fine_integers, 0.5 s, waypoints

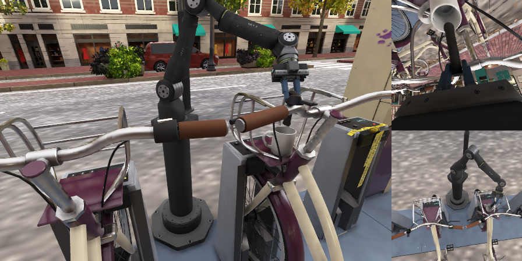R 159 596 269, 64 23 -73, -34 94 0, 25. Camera 871 581 431, -82 -41 -40, -44 90 -3
15905,59569,26927,-4171,23616,1659,2533

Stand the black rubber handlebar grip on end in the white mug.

15714,59495,21231,-4106,23621,1749,2147
